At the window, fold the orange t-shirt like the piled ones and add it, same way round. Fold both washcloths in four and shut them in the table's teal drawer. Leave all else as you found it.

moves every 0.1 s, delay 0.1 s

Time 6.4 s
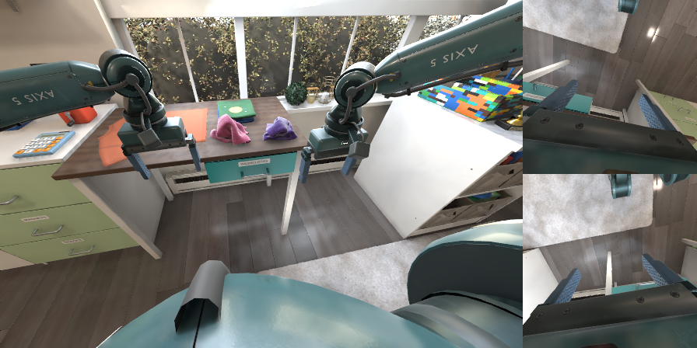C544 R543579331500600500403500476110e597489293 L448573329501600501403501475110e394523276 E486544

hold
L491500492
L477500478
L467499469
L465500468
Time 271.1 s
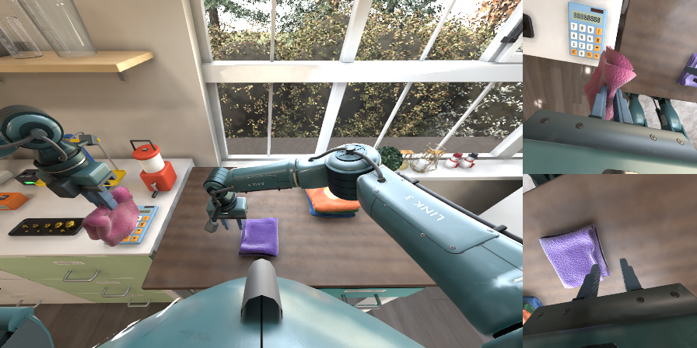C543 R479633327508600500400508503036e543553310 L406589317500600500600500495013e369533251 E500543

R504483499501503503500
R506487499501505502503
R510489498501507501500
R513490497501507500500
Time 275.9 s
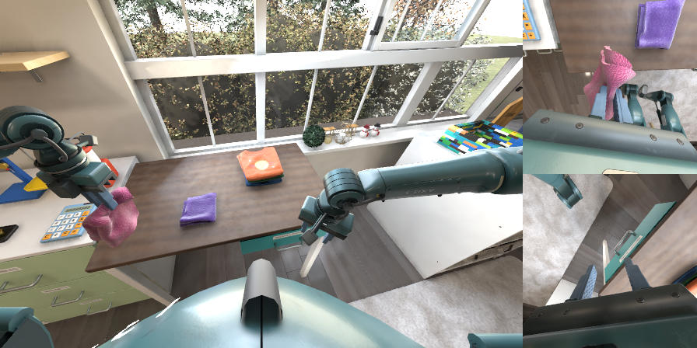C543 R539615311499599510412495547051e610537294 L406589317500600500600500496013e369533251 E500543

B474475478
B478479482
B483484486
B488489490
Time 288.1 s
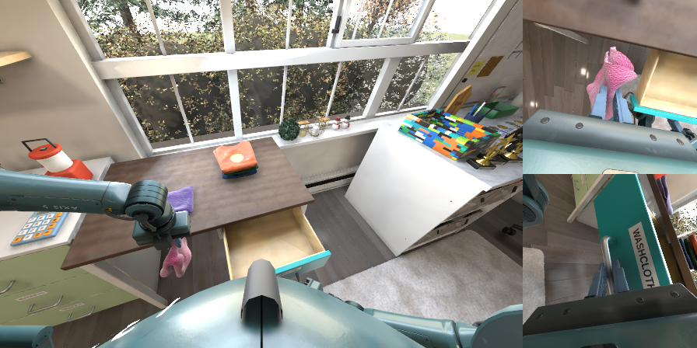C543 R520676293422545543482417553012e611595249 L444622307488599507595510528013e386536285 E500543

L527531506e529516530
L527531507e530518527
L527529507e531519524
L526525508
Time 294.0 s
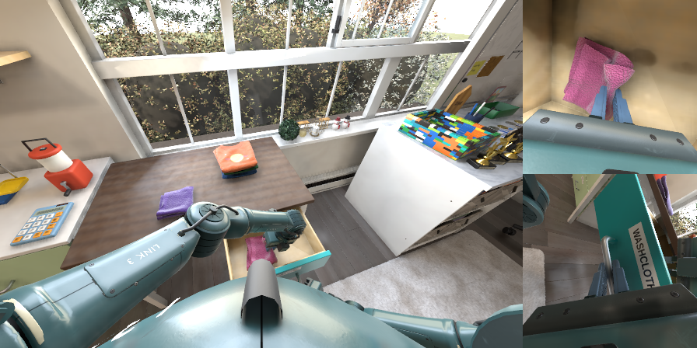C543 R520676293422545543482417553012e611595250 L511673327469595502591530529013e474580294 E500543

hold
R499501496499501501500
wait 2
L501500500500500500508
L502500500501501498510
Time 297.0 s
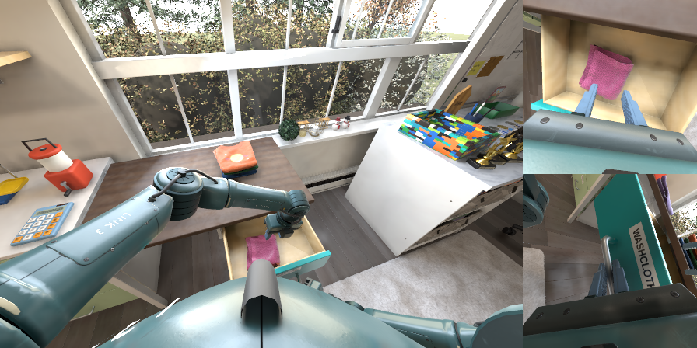C543 R520676293422545543482417553012e611595249 L513648328476597505593522529044e460564307 E500543

L487473505
L486476505
L484479506
L481483507499499500500
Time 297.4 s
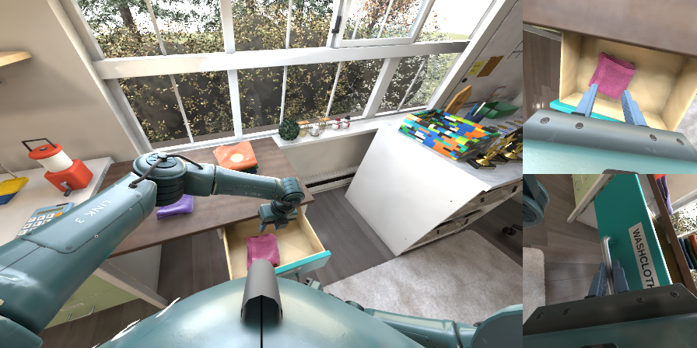C543 R520676293422545544482417553012e611595249 L507637331476597506593521529044e452557310 E500543

L478486509498499499500
L475488510
L471489512498500498500
L467490514498500498500
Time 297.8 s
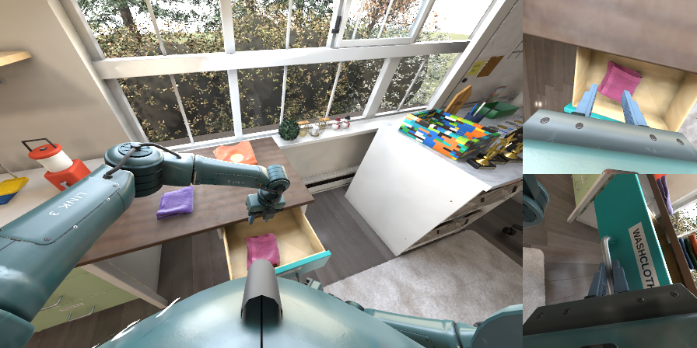C543 R520676293422545544482417553012e611595249 L496631335478597503594520529044e441553311 E500543

L463491516498499498500
L461492516498499497500
L460492518498500497500
L458493519498500498500
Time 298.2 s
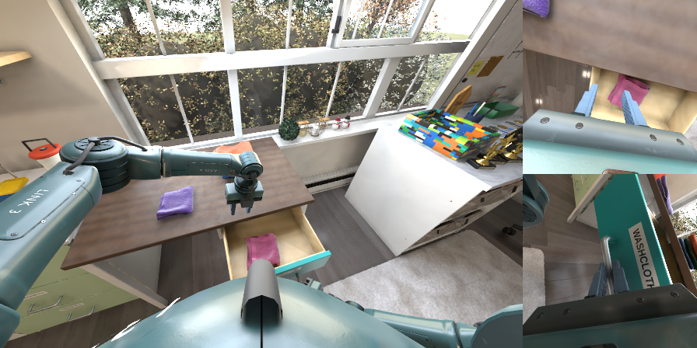C543 R520676293422545544482417553012e611595249 L479627343482598500594517529044e426550309 E500543

L458494518497499498500
L460496518498499498500
L462497517498499498500
L464498516498500498500
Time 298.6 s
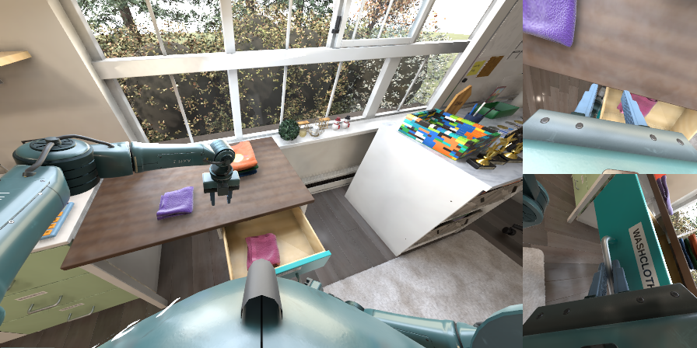C543 R520676293422545544482417553012e611595249 L462625350485599497594515529044e415548306 E500543

L466500515
L468502514
L469503514
L469505514
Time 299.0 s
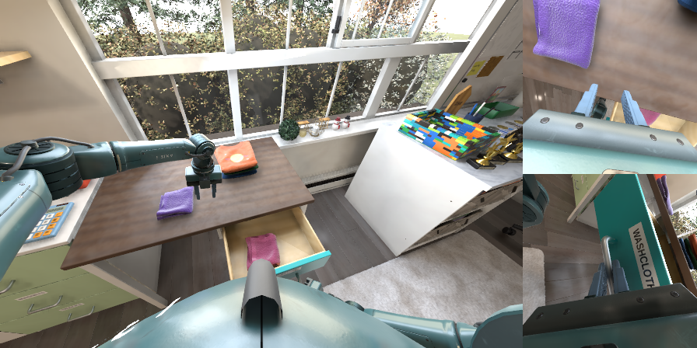C543 R520676293422545544482417553012e611595249 L447626357486599496595514529044e410548303 E500543

L470507513
L471508513
L472509513
L472510512
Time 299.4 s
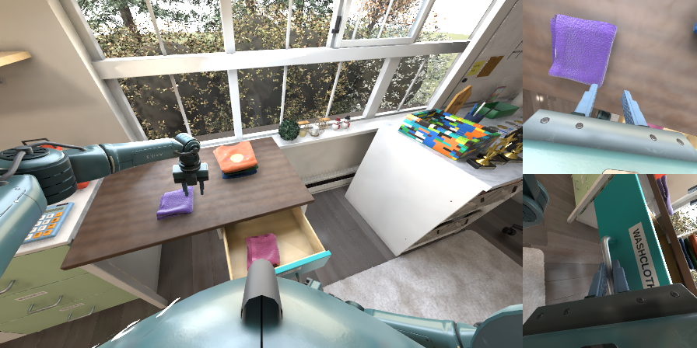C543 R520676293422545544482417553012e611595249 L434629362486599496595514529044e408551302 E500543

L473512512
L476512512
L485508507
hold
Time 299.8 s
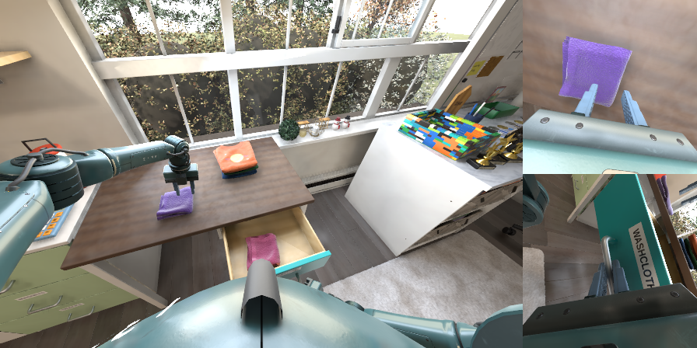C543 R520676293422545544482417553012e611595249 L425634367486599496595514529044e409554302 E500543

hold
hold
L500507500
L500514500500501500500
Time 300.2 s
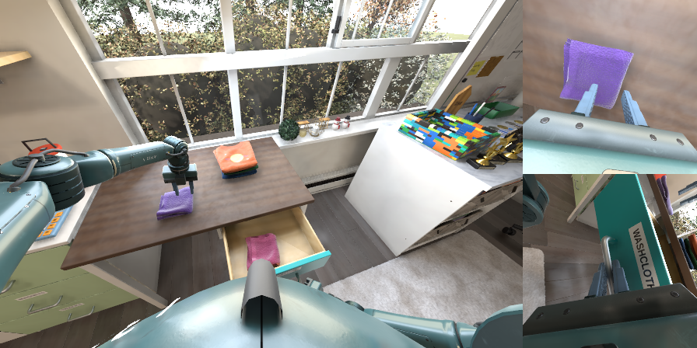C543 R520676293422545544482417553012e611595249 L424634367486599496595514529044e409554302 E500543

L501517499499503500500
L501515499
L501512500500502499500
L500511500500502499500
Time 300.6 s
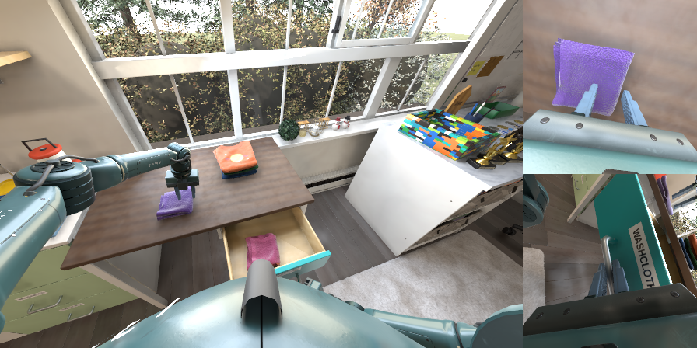C543 R520676293422545544482417553012e611595249 L425641367486599496595514526044e412557302 E500543

L500509500
L500508500
L500507500
L500506500500500500495
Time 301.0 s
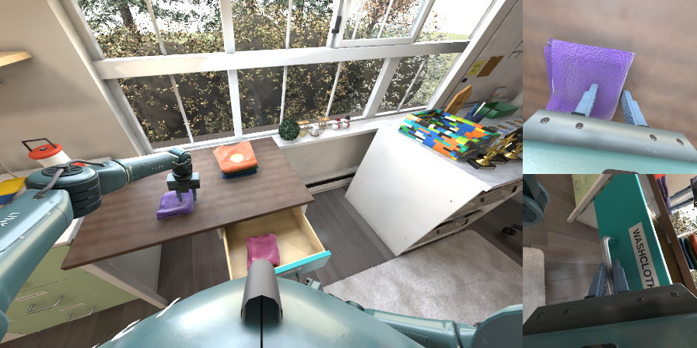C543 R520676293422545544482417553012e611595249 L425645367487599496596514525044e414560303 E500543

L499504499
L498503499500500500493
L497503499
L497503498500500500494
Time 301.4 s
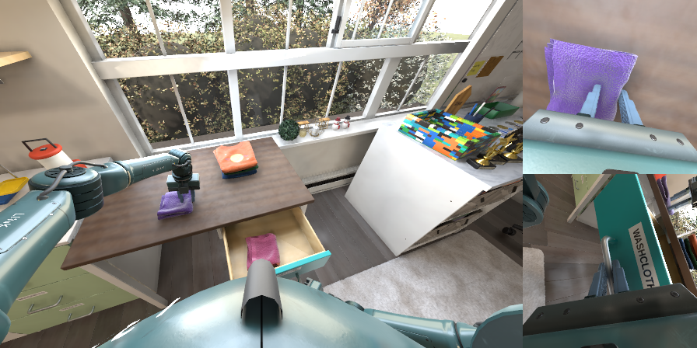C543 R520676293422545544482417553012e611595249 L424646367487599496596514525034e414561303 E500543

L496502498
L497502499500500500494
L496503498
L497503498500501500494
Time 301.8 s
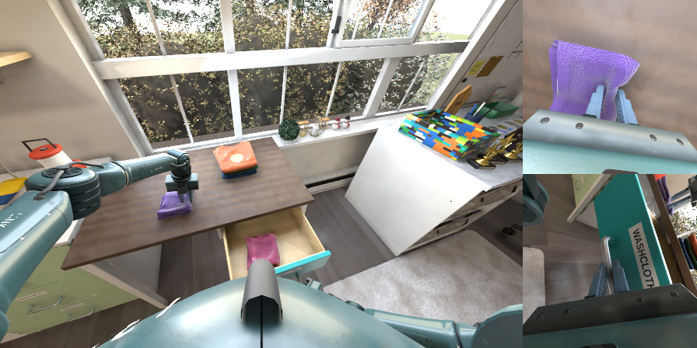C543 R520676293422545544482417553012e611595249 L423646366486599496596514525023e413561302 E500543

L496503498
L496503498500500499492
hold
L497504498499500500492
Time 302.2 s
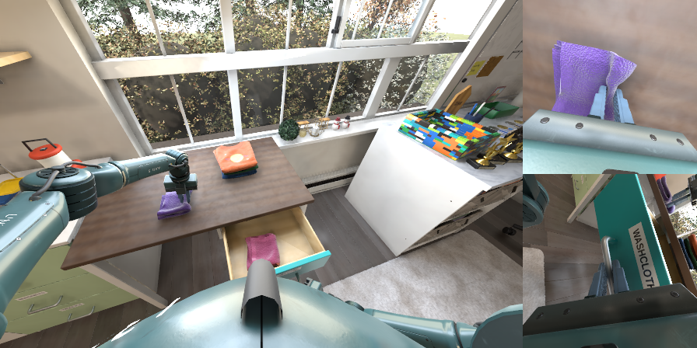C543 R520676293422545544482417553012e611595249 L422646366487599497596513524015e412560302 E500543

hold
L498505499500500500494
L498505499500500500494
L499505498499500500494
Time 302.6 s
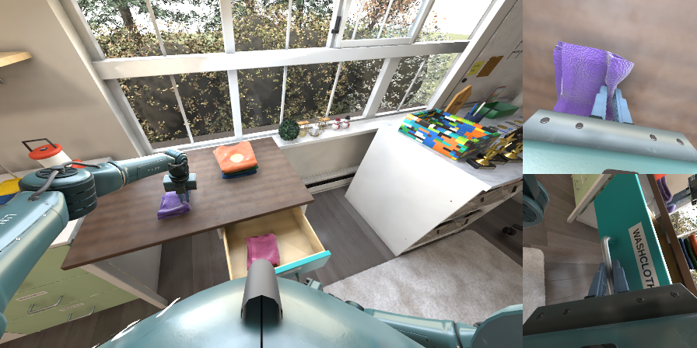C543 R520676293422545544482417553012e611595249 L421645366487599497596514524012e412560302 E500543

hold
hold
hold
L496497497
L493490496
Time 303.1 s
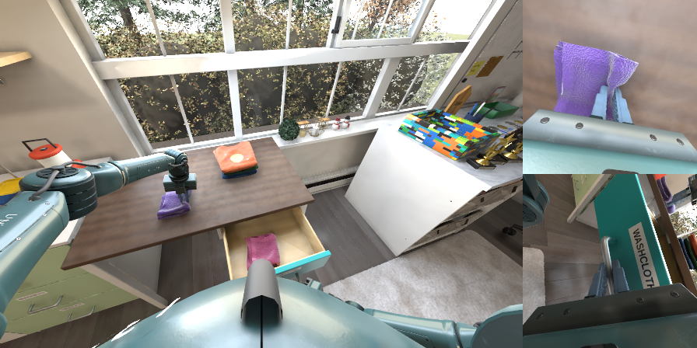C543 R520676293422545544482417553012e611595249 L421645366487599496596514524011e411560302 E500543

L492485496
L493482497
L495480498
L496481498
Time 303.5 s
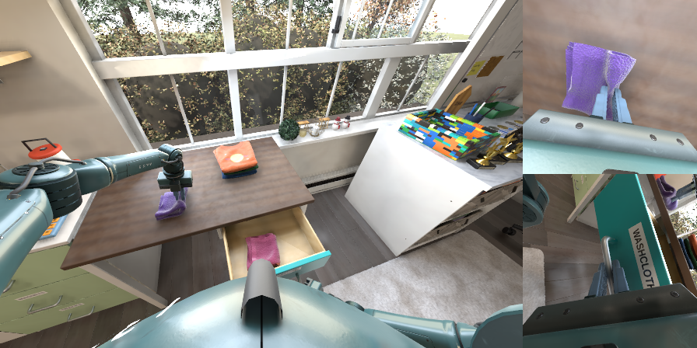C543 R520676293422545544482417553012e611595249 L418638365487599496596514524011e406555300 E500543

L497481499
L498480499500499500500
L499479499501499499500
L501479498502499497500
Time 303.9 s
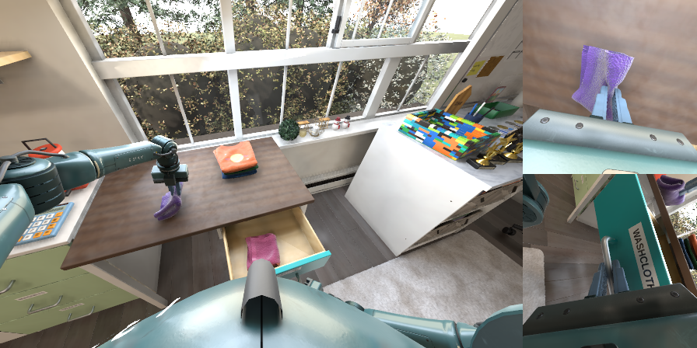C543 R520676293422545544482417553012e611595249 L417630364487599496596513525011e402551298 E500543

L502478497502499496500e487486493
L503477497502499496500
L504477497502499496500
L504479495502499495500
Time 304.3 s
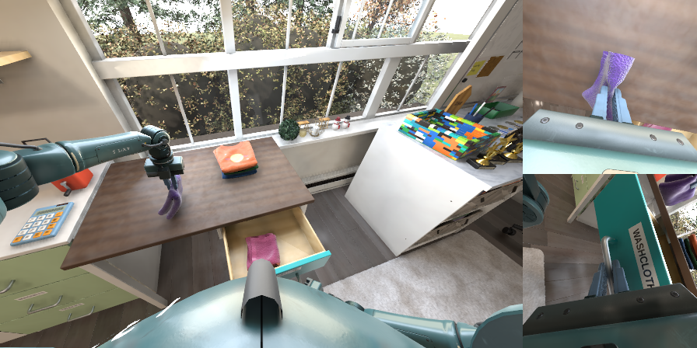C543 R520675293422545544482417553012e611595249 L418620363492600499596507526011e396545295 E500543

L504483494502499495500
L504485494502499496500
L507488492502499496500
L511491491503499496500
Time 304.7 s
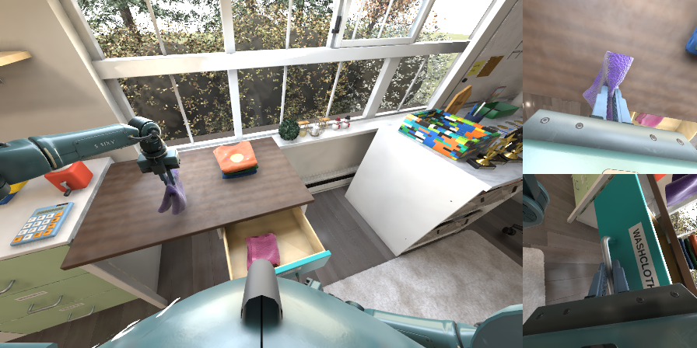C543 R520675293422545544482417553012e611595249 L420613361498600502596501527011e392543292 E500543

L517492490503499497500
L523492489502499497500
L528493487502499497500
L531495485503499497500
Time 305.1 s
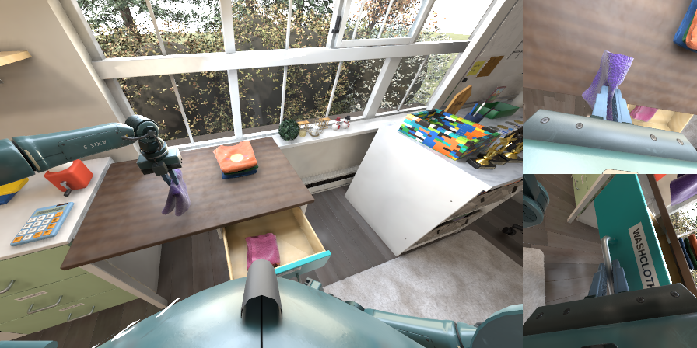C543 R520675293422545544482417553012e611595249 L428609356503600507596495529011e389541288 E500543

L534497484503499497500
L534498484502500497500
L522499490501500497500
hold
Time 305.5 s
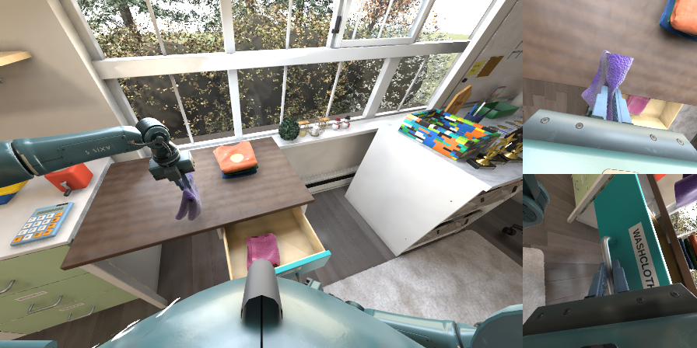C543 R520675293422545544482417553012e611595249 L442608349506599510595491529011e389541288 E500543

L500500500
L500500500
hold
hold
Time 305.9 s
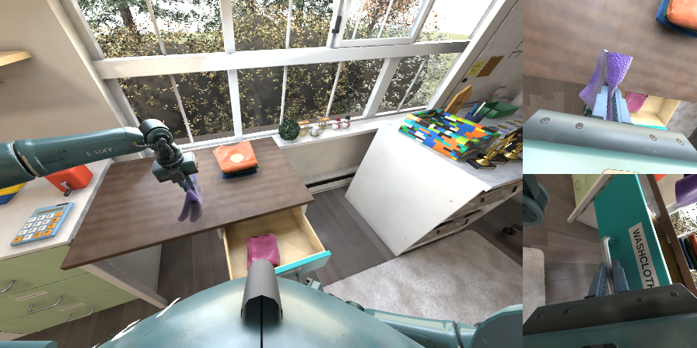C543 R520675293422545544482417553012e611595249 L443608349507599510595490530011e389541288 E500543

hold
hold
hold
hold
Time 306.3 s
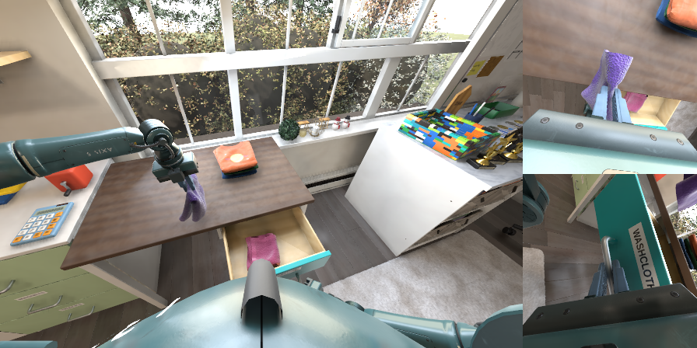C543 R520675293422545544482417553012e611595249 L443608349507599510595490529011e389541288 E500543

hold
hold
hold
hold
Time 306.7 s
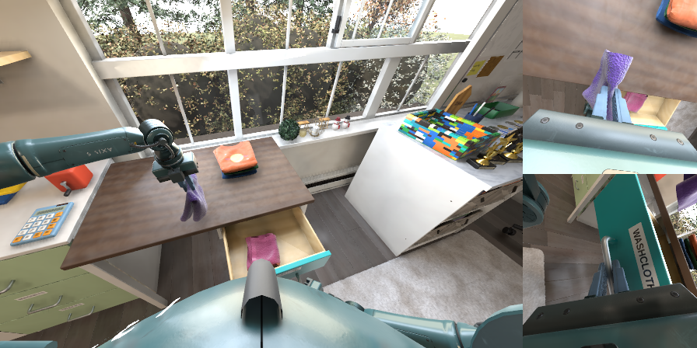C543 R520675293422545544482417553012e611595249 L443608349507599510595490529011e389541288 E500543

hold
hold
hold
hold
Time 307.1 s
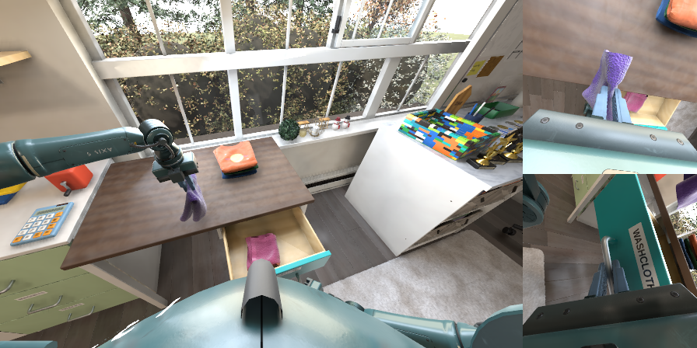C543 R520675293422545544482417553012e611595249 L443608349507599510595490529011e389541288 E500543

R499501497
hold
hold
hold
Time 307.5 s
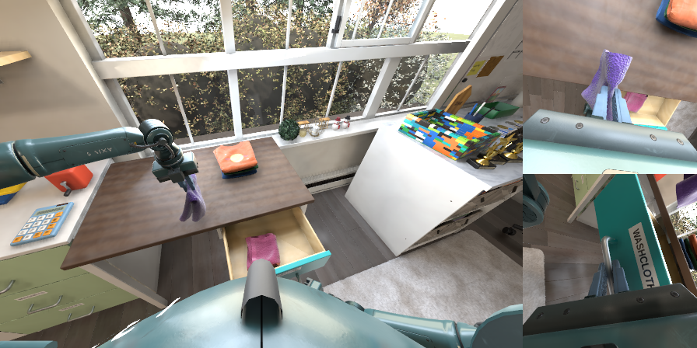C543 R520675293422545543482417553012e611595249 L443608349507599510595490529011e389541288 E500543

hold
hold
hold
hold
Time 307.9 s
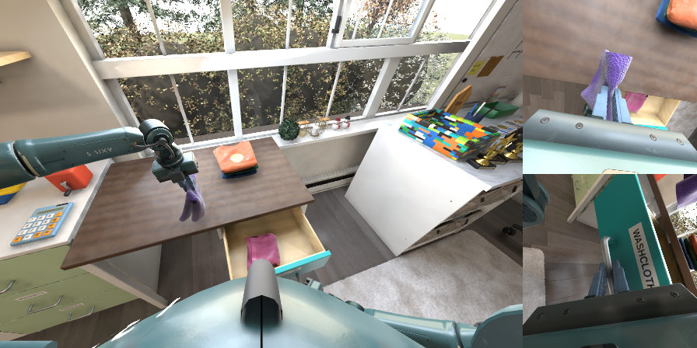C543 R520675293422545543482417553012e611595249 L443608349507599510595490529011e389541288 E500543

hold
hold
hold
hold
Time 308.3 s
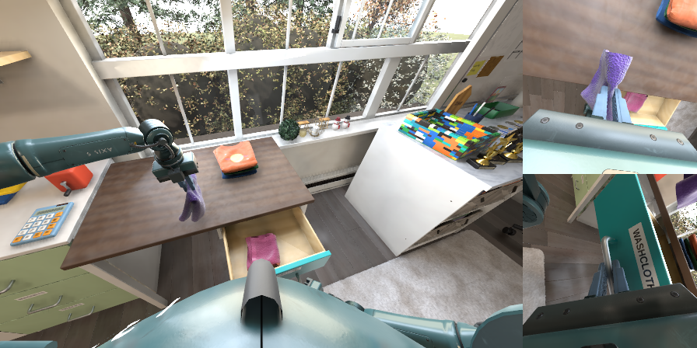C543 R520675293422545543482417553012e611595249 L443608349507599510595490529011e389541288 E500543

hold
hold
hold
hold
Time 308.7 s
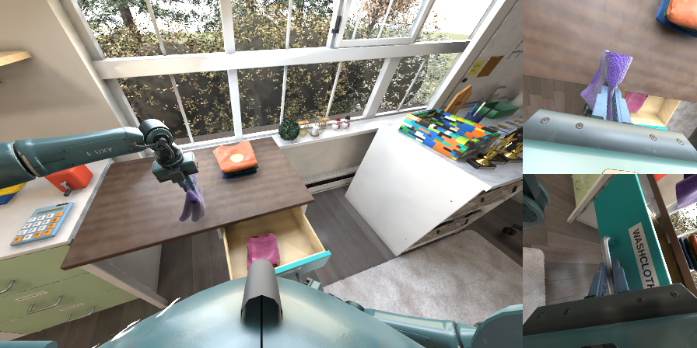C543 R520675293422545543482417553012e611595249 L443608349507599510595490529011e389541288 E500543

hold
hold
hold
hold
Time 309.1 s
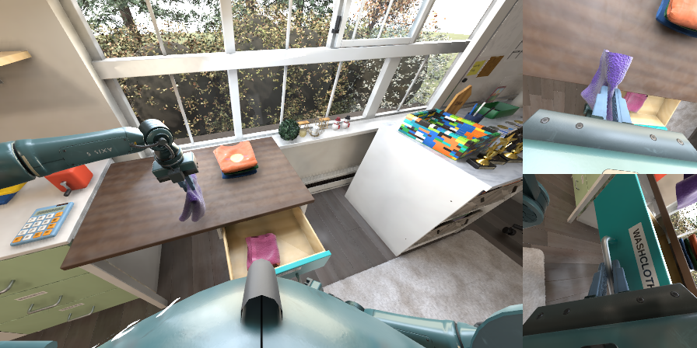C543 R520675293422545543482417553012e611595249 L443608349507599510595490529011e389541288 E500543

hold
L509500496501508501500e503495504
L518500493501516501500e505495505
L521500492501519501500
L521500491501519501500
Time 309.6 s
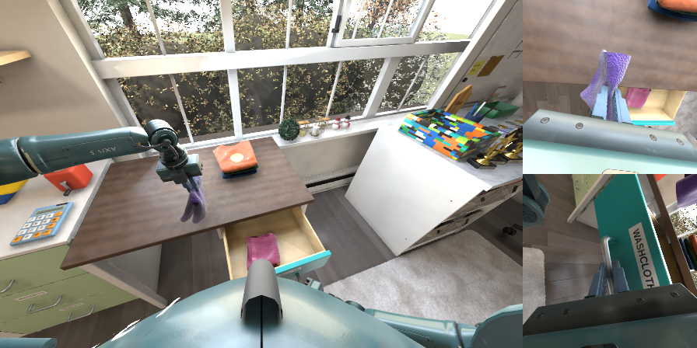C543 R520675293422545543482417553012e611595249 L449608347508599510599491511011e391540290 E500543

L521501491501519501500
L521500492501519501500
L521500493501519501500
L520501493501520501500
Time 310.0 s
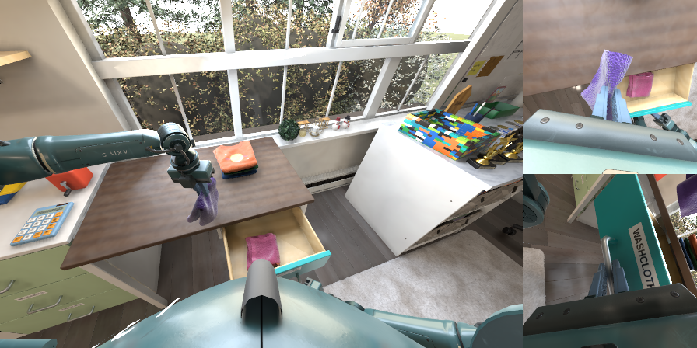C543 R520675293422545543482417553012e611595249 L458608343508599510598493483010e394540293 E500543

L520501492501520501500
L520501493501519501500
L520501493501519501500
L520501493501519501500
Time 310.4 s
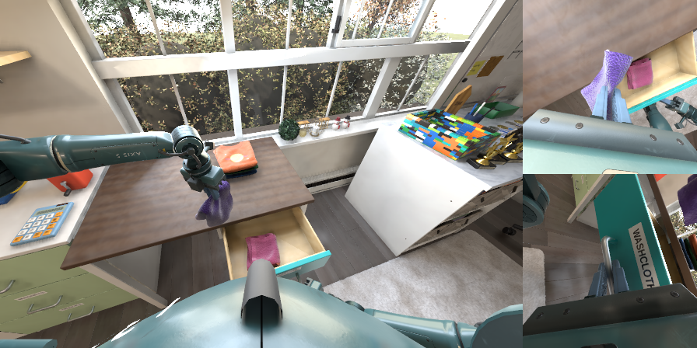C543 R520675293422545543482417553012e611595249 L466608340509599509590496456010e398541297 E500543

L519501493501519501500
L519501494501519501500
L519501495501519501500
L519502495501519501500
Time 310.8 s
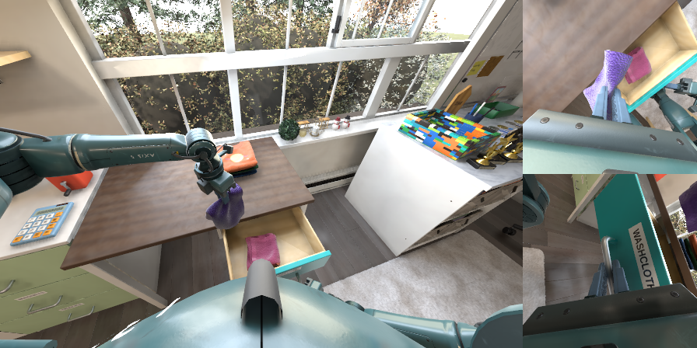C543 R520675293422545543482417553012e611595249 L475609338509599508574498432010e404541300 E500543

L519502495501519501500
L518502495501519501500e514497508
L518502495501519501500
L518501496501519501500
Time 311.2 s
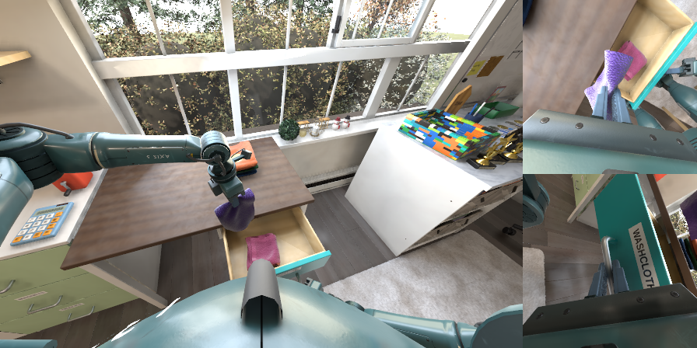C543 R520675293422545543482417553012e611595249 L482610336509599507555501416010e408541303 E500543

L518501496501519501500
L518502497501519501500
L518502497501519501500
L518502497502519501500
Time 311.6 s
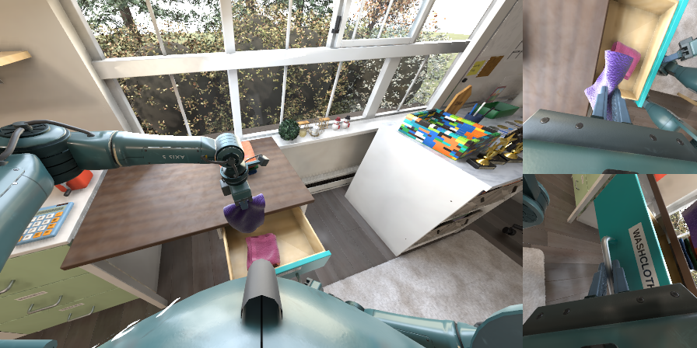C543 R520675293422545543482417553012e611595249 L490611334509599506529503404010e414541306 E500543

L518503498502519501500
L518504498501519500500
L518503498501519500500
L518503498502519500500
